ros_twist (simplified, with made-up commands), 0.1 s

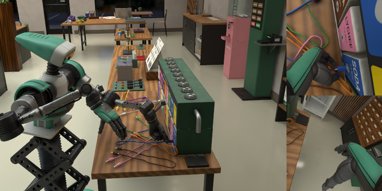R 472 -328 263, 1 0 -100, 99 -17 1, 96, tips 15 -12 123, 21 106 124, 4 106 125, -13 107 122, -28 104 102. L 678 7 58, 67 -40 -63, 27 -66 70, 10, tips 14 -30 123, 15 -64 125, 7 -45 63, -10 -43 55, -22 -42 51. Base. Camera 823 -1428 875, -18 92 -36, 98 18 -2

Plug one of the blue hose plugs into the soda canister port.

right_twist: {linear: {x: 0.000, y: 0.000, z: 0.000}, angular: {x: 0.00, y: 0.00, z: 0.00}}
right_gripper: {position: 0.096}
right_thumb: {thumb_x: 0.000, thumb_y: 0.000, thumb_z: 0.000}
right_index: {index_x: 0.000, index_y: 0.000, index_z: 0.000}
right_middle: {middle_x: 0.000, middle_y: 0.000, middle_z: 0.000}
right_ring: {ring_x: 0.000, ring_y: 0.000, ring_z: 0.000}
right_little: {little_x: 0.000, little_y: 0.000, little_z: 0.000}
left_twist: {linear: {x: 0.000, y: 0.000, z: 0.000}, angular: {x: 0.00, y: 0.00, z: 0.00}}
left_gripper: {position: 0.010}
left_thumb: {thumb_x: 0.014, thumb_y: 0.002, thumb_z: 0.013}
left_index: {index_x: 0.000, index_y: 0.000, index_z: 0.000}
left_middle: {middle_x: 0.000, middle_y: 0.020, middle_z: 0.040}
left_ring: {ring_x: 0.000, ring_y: 0.010, ring_z: 0.040}
left_little: {little_x: 0.004, little_y: 0.015, little_z: 0.046}
cmd_vel: {linear: {x: 0.000, y: 0.000}, angular: {z: 0.00}}
